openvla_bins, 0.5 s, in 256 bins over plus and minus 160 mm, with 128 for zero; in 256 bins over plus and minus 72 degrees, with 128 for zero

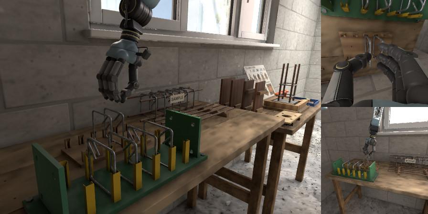R -139 -39 718, -22 98 3, -67 -13 -74, 15, tips 0 -20 176, 30 18 178, 0 18 178, -30 19 178. Camera 318, 2 -97 -25

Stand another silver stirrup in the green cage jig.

117 136 140 128 128 129 26 128 128 128 128 128 128 128 128 128 128 128 128
